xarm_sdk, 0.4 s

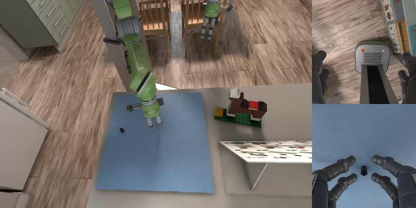R 291 -457 909, 0 0 -100, -60 80 0, 27, tips 18 -21 147, 18 21 147, -18 21 147, -18 -21 146. L 370 118 987, 0 0 -100, 0 -100 0, 126, tips 18 74 147, 18 -74 147, -18 -74 147, -18 74 147. Base. Camera 526 -744 1565, -33 46 -83, 90 42 -13
right.set_servo_cartesian([291.0, -457.4, 908.9, -179.9, 0.2, -143.4])
right.set_gripper_position(179)
right.move_thumb(18.5, -21.1, 146.7)
right.move_index(18.4, 21.4, 146.7)
right.move_middle(-18.4, 20.8, 147.0)
right.move_ring(-18.4, -20.6, 146.4)
left.set_servo_cartesian([369.6, 117.8, 987.3, -180.0, 0.1, 0.0])
left.set_gripper_position(850)
left.move_thumb(18.4, 74.0, 146.6)
left.move_index(18.4, -74.1, 146.5)
left.move_middle(-18.4, -74.1, 146.5)
left.move_ring(-18.4, 74.1, 146.5)
base.move(0.0, 0.0, 0.0)

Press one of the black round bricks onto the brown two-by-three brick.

right.set_servo_cartesian([290.9, -457.7, 896.0, -179.8, 0.2, -143.4])
right.set_gripper_position(180)
right.move_thumb(18.5, -21.5, 146.6)
right.move_index(18.4, 21.5, 146.7)
right.move_middle(-18.4, 20.9, 147.0)
right.move_ring(-18.4, -20.7, 146.4)
base.move(-0.1, 0.0, 0.0)
